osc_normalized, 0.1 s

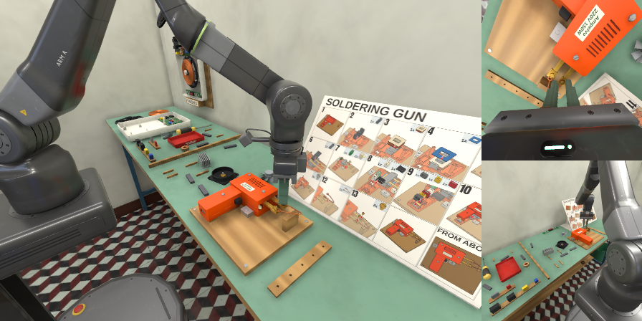R 506 -381 75, 0 1 -100, 74 68 0, 14. Base. Camera 179 -667 402, 52 72 -47, 79 -61 -5

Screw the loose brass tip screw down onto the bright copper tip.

[0.003, -0.003, -0.010, 0.000, 0.000, 0.000, 0.75, 0.000, 0.000, 0.000]
